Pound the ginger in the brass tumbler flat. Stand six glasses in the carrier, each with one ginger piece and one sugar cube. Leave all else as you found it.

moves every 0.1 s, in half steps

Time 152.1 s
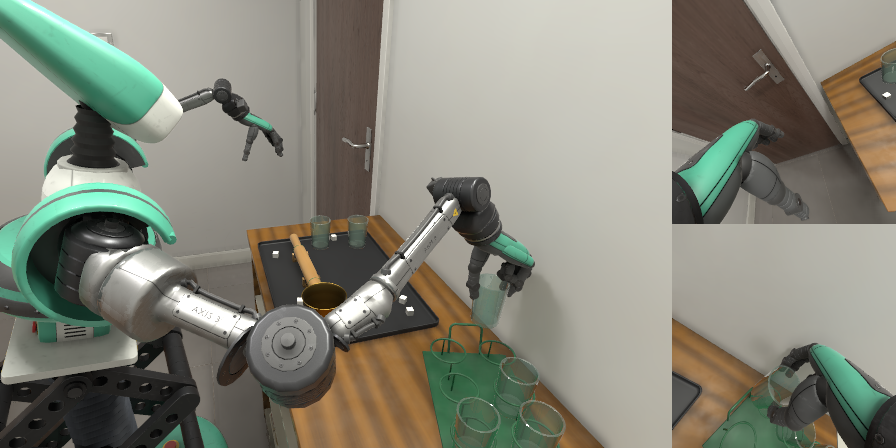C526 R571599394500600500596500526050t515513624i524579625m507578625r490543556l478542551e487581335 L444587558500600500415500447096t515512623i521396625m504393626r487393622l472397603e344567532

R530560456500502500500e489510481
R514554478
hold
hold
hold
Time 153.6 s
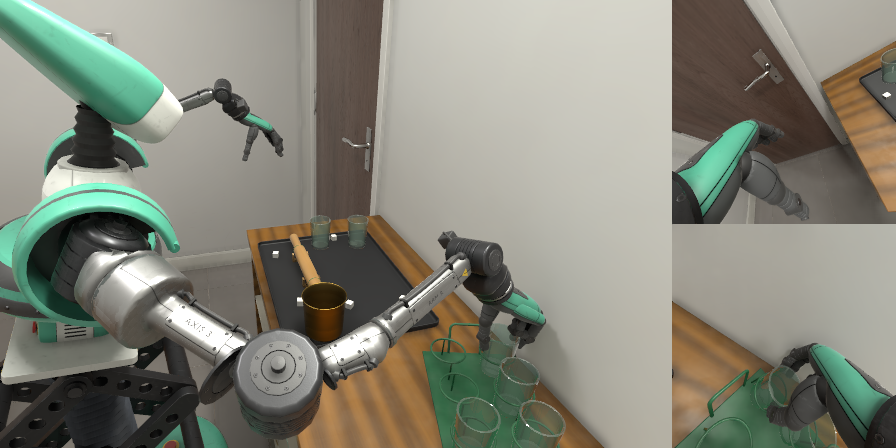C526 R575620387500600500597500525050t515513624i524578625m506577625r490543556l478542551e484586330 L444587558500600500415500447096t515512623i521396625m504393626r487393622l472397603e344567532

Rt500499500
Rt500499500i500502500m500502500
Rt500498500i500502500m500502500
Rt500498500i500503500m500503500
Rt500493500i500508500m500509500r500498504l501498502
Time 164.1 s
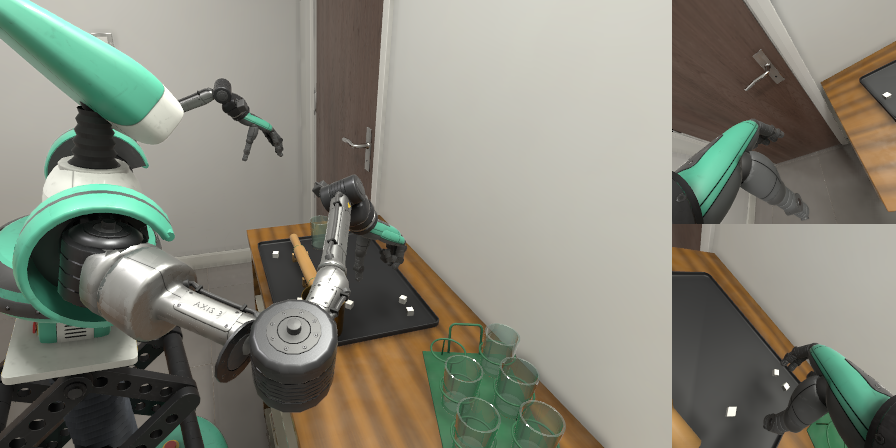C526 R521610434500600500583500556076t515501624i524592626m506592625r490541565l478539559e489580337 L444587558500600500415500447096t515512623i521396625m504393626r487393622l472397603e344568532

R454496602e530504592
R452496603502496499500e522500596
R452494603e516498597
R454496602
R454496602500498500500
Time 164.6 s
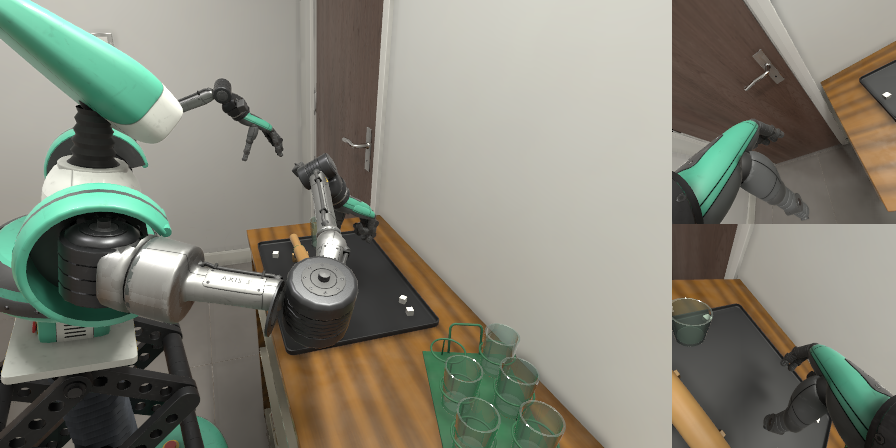C526 R510609458500600500582500558076t515501624i524592626m506592625r490541566l478539559e494580363 L444587558500600500415500447096t515512623i521396625m504393626r487393622l472397603e344567532

R454496602500496500500
R452496602
R452496602502498499500e481488598
R453496601502498499500e474484597
R455500600502498499500e466486594
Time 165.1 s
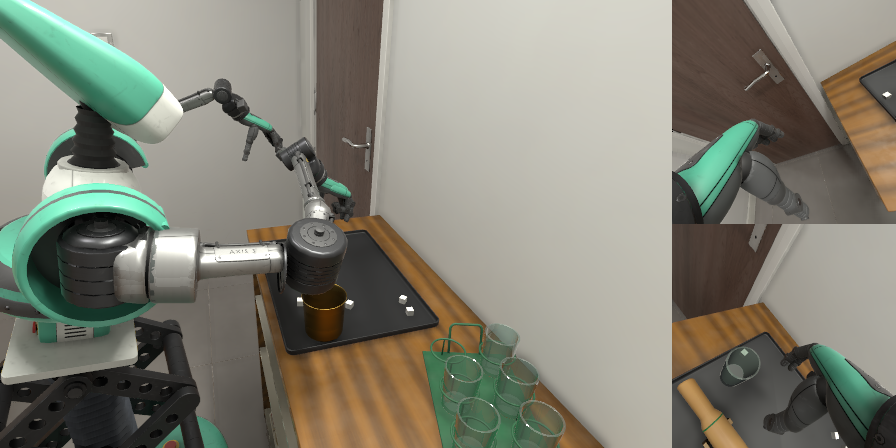C526 R497609488500600499580500559076t515501624i524592626m506592625r490541566l478539559e490578390 L444587558500600500415500447096t515512623i521396625m504393626r487393622l472397603e344568532

R459506594502498499500
R473504560502498499500
R489502523
hold
hold
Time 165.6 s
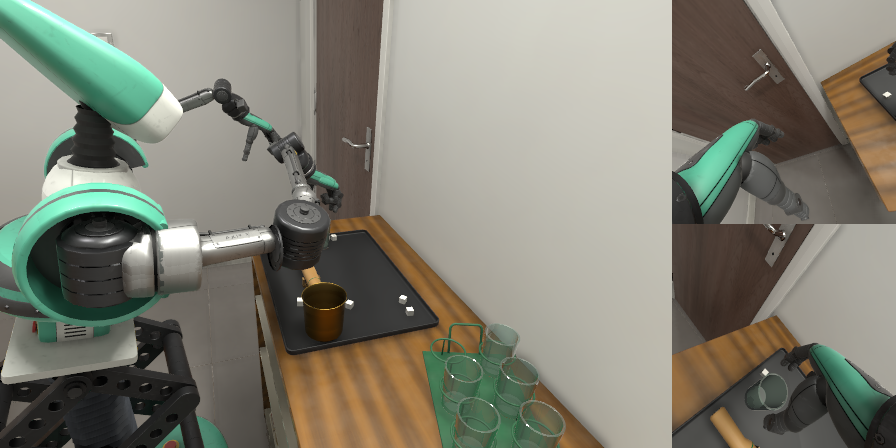C526 R491610501500600500580500560076t515501624i524592626m506592625r490541566l478539559e484577403 L444587558500600500415500447096t515512623i521396625m504393626r487393622l472397603e344567532

R501500497
hold
R502506499
R504520498
R505534497t500504500i500496500m500495500
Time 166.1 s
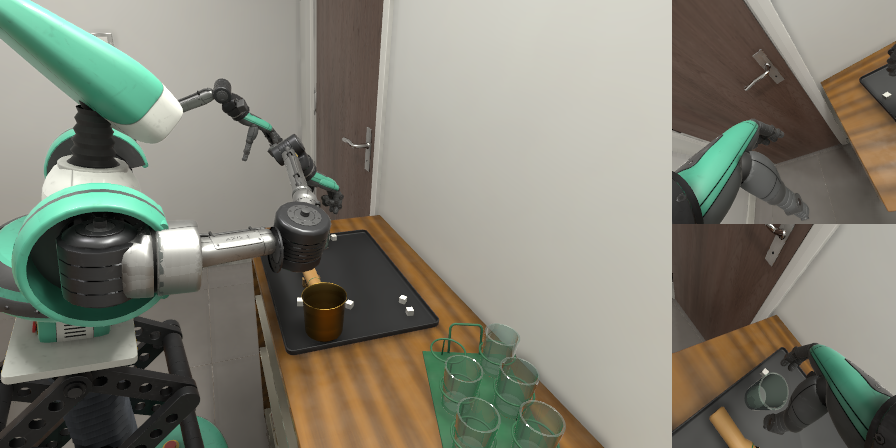C526 R491612501500600500580500560076t515501624i524592626m506592625r490541566l478539559e484578402 L444587558500600500415500447096t515512623i521396625m504393626r487393622l472397603e344567532

R504542498t500510500i500490500m500489500
R500538500t500511500i500489500m500488500
R499526498t500511500i500489500m500490500
R499514498t500503500i500495500m500495500
Rt500498500i500499500m501500500
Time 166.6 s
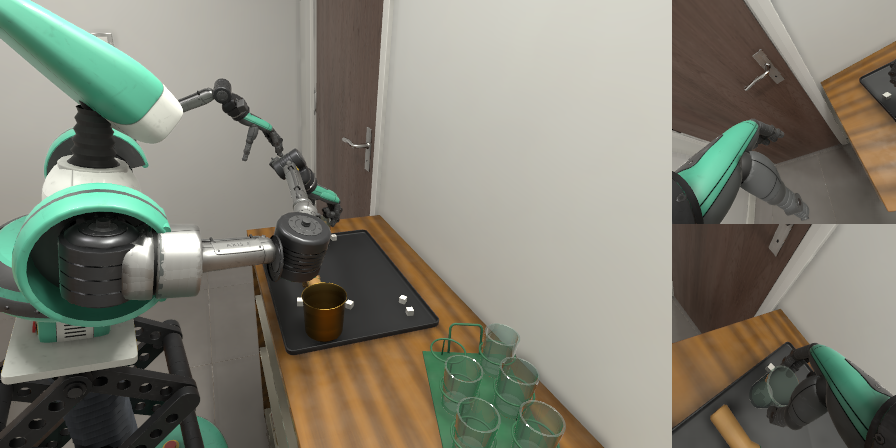C526 R492619501500600500580500560052t515513625i524580626m506578625r490541566l478539559e484582401 L444587558500600500415500447096t515512623i521396625m504393626r487393622l472397603e344567532

Rt500503500i499498500m500499500
Rt501510499i499495499m500496499r500500497l501501498
Rt501514499i499493499m500494499
R508492485500504500500i500493499r500500497l501501497
R524476453500512500500t501514498i500491499m500492499r500500497e521488465
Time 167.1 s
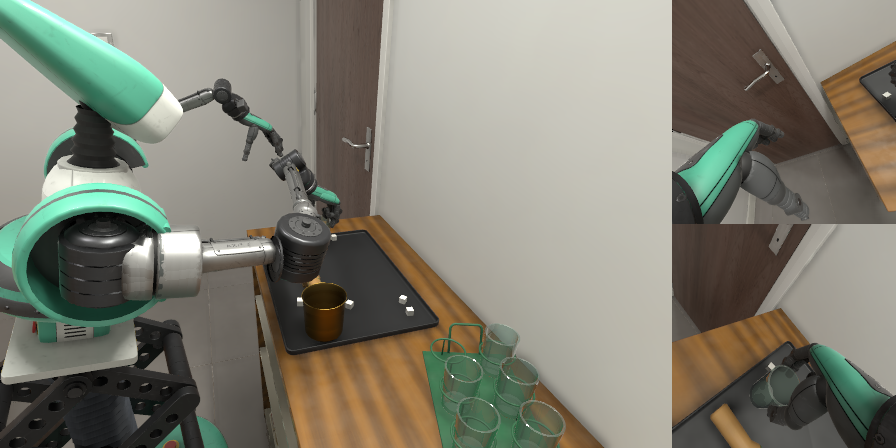C526 R492620500500600500580500560049t515514625i524579625m506577625r491541563l479540557e484582401 L444587558500600500415500447096t515512623i521396625m504393626r487393622l472397603e344567532

R541464424500520500500t501514498i499490499l500500498e532484442
R549468409501524502500r499500497l500500498e531490431
R551476404501526502500t501515498i499491499l500500498e527496427
R553478403500526500500r500501497l500501498e521496425
R553480403498526501500e518496427
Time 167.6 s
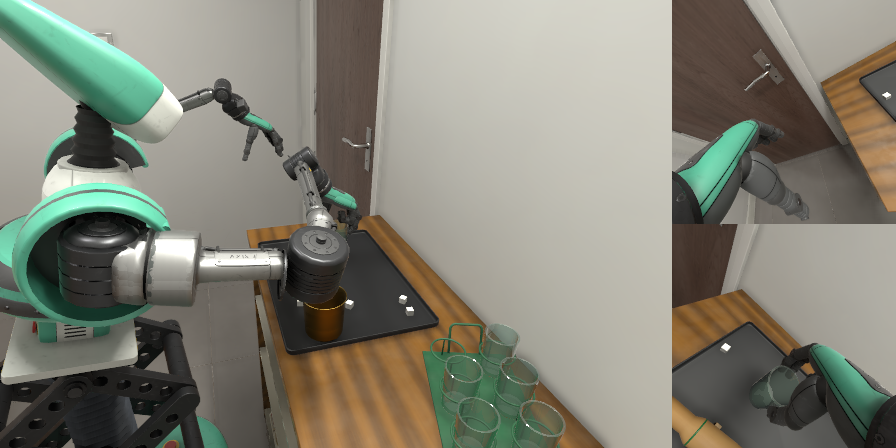C526 R504613477500600501591500542049t515513624i524578625m506576625r490541559l479540553e492580383 L444587558500600500415500447096t515512623i521396625m504393626r487393622l472397603e344567532

R553480403498526501500i499492499m500494498r500501498l500501498e514494429
R553480403498526501500e511494428
R553480403500526500500e507492428
R551480404500526500500r500501499
R551480404497526499500
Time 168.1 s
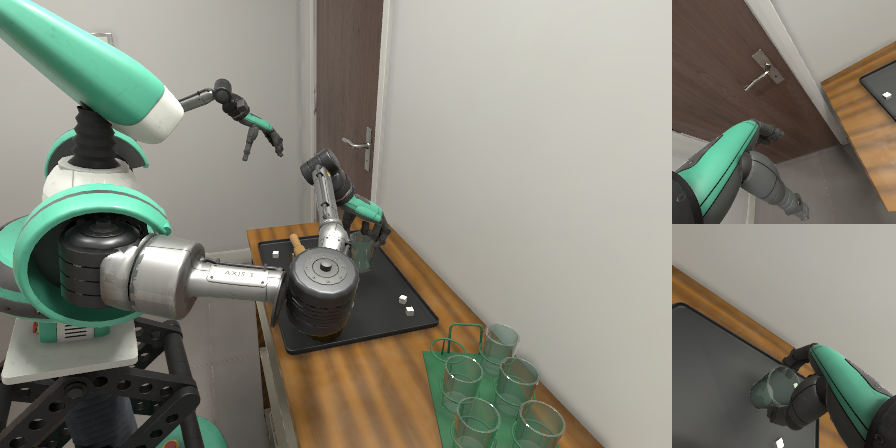C526 R518608452500600501598500519049t515513624i524578625m506576625r490542556l478541551e494579363 L444587558500600500415500447096t515512623i521396625m504393626r487393622l472397603e344568532

R551482404497526499500
R551482404498526501500
R551482404500526500500e489486436
R551482404500526500500e487484442
R549480405500526500500e485486443
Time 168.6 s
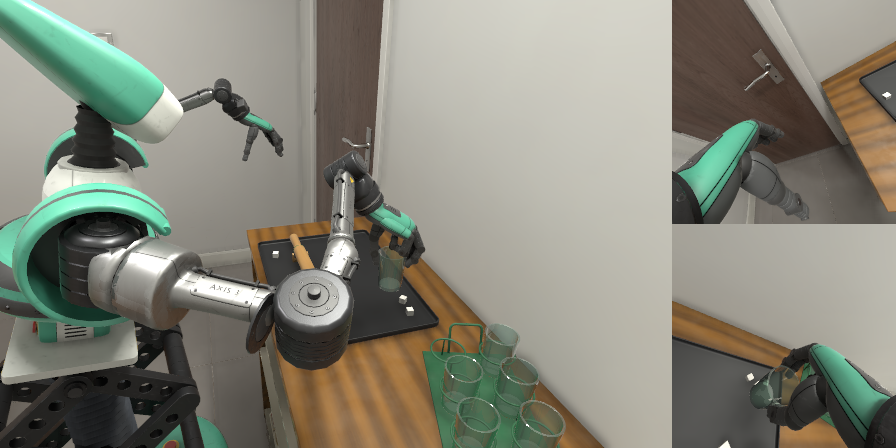C526 R532603427500600501600500496049t515513624i524578625m506576625r490542556l478541551e492577346 L444587558500600500415500447096t515512623i521396625m504393626r487393622l472397603e344567532

R549482405498526501500e484490450
R552480406498526501500e483490452
R552480406500526500500e483488455
R551484404499526498500
R551486404499526498500
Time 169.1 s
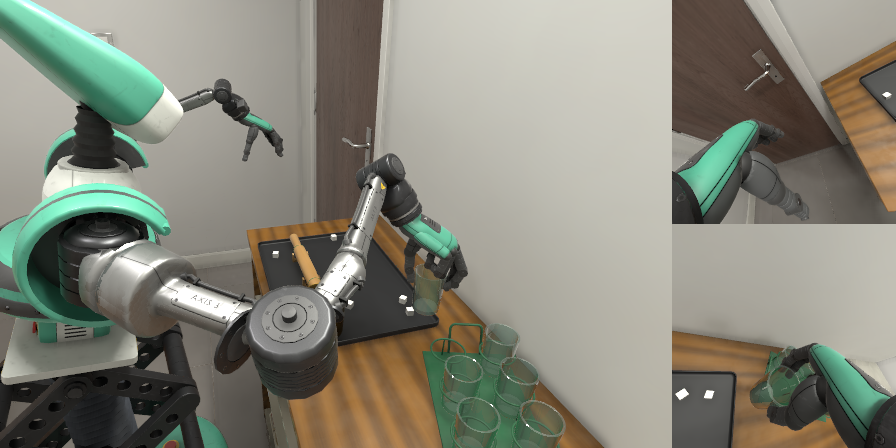C526 R545599402500600501596500472049t515513624i524578625m506576625r490542556l478541551e487574333 L444587558500600500415500447096t515512623i521396625m504393626r487393622l472397603e344568532

R544506416498522501500
R531546440500516500500
R518562464500510500500
R508540485
hold
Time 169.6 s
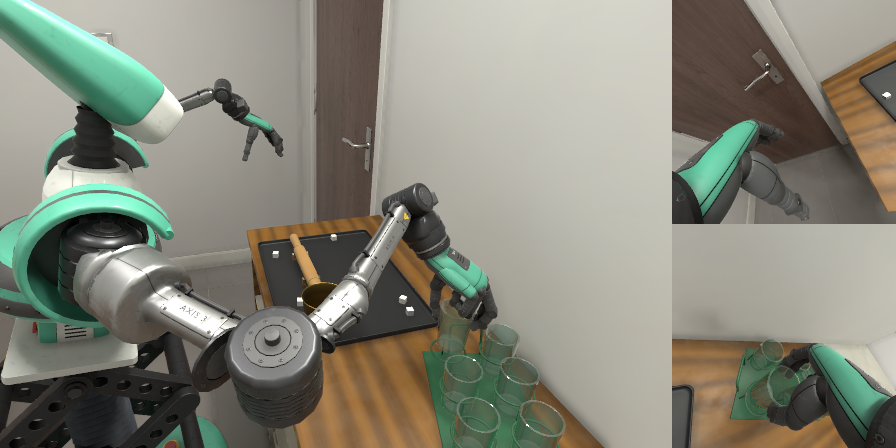C526 R553608388499600500592501460049t515513624i524578625m506576625r490542556l478541551e484576327 L444587558500600500415500447096t515512623i521396625m504393626r487393622l472397603e344568532

hold
hold
hold
R497510499
R496524497
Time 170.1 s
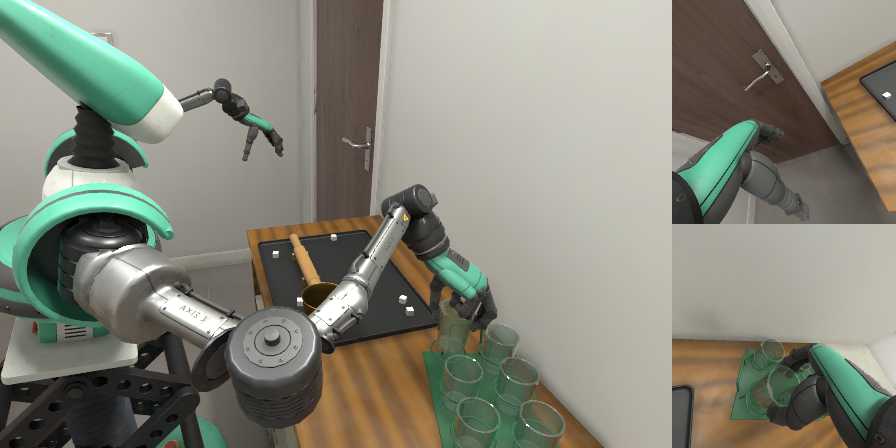C526 R553608388500600500592500460049t515513624i524578625m506576625r490542556l478541551e484576327 L444587558500600500415500447096t515512623i521396625m504393626r487393622l472397603e344568532

R498542496
R499552498
R498546501e496506497
R498532501t500512498i499494499m500495499e499498498
R500514500t500504500i500498500m500498500e499500498
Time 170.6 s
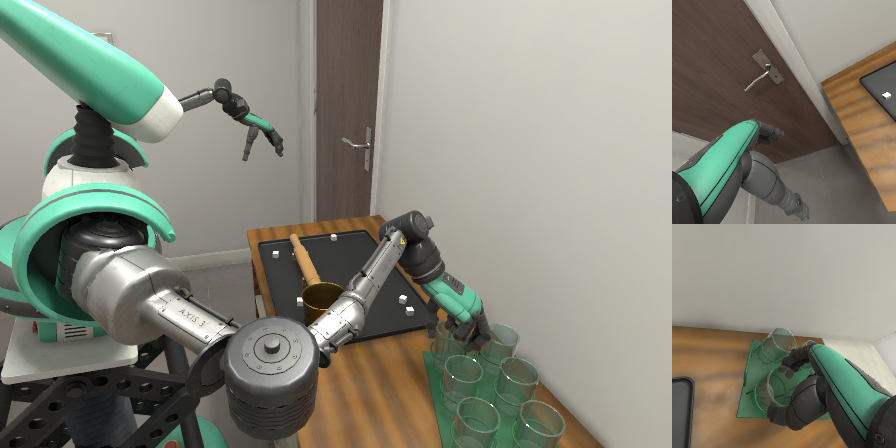C526 R553619388500600500592500460049t515513624i524578625m506576625r490542556l478541551e483578326 L444587558500600500415500447096t515512623i521396625m504393626r487393622l472397603e344567532

R500506500t500499500i500501500m500501500
Rt501499500i500502500m500502500
Rt501499500i500502500m500502500
R500502500t501498500i500503500m500503500
Rt501495500i500506500m500507500r500499501l500499501
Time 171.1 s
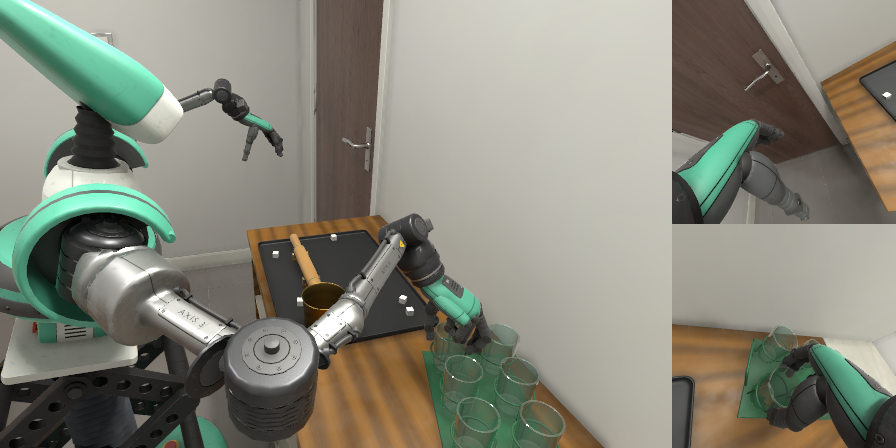C526 R553620388500600500592500460054t515510624i524580625m506579625r490542556l478541551e483579326 L444587558500600500415500447096t515512623i521396625m504393626r487393622l472397603e344568532

R500496500t500493500i500508500m500509500r500497503l500499504
R500460500t500496500r500498506l500499503
R500422500m500504500l501498503
R500434500r500500503l501498503
R499472498r500500502l501499503
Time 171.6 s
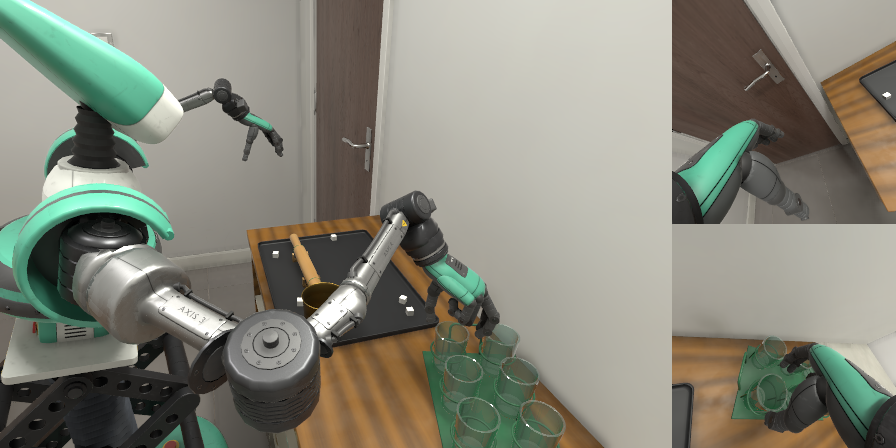C526 R553609388500600500592500460068t515505624i524588625m507588625r490540562l479539556e484576327 L444587558500600500415500447096t515512623i521396625m504393626r487393622l472397603e344568532

Rr500500502
R500500500r500500502l500500502
Rr500500502
Rt500499500i499502500m499496499
Rt500494501i497508501m498482492
